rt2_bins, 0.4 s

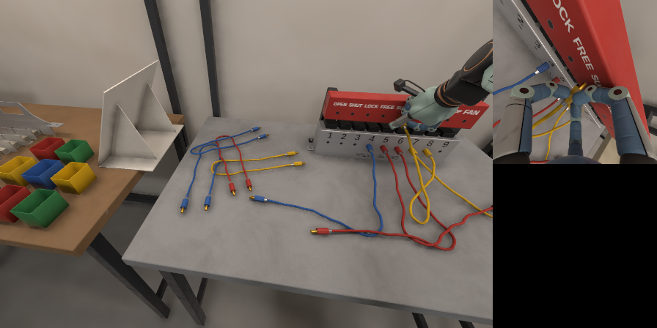R 673 -154 1024, 63 0 -78, 39 -86 32, 9, tips 0 -16 133, 4 3 126, -13 9 132. Base. Camera 91 222 1318, 75 11 -66, 14 -99 0

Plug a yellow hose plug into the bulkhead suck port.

0 130 129 130 129 108 128 254 128 134 124 123 124 125 135 124 122 128 128 128
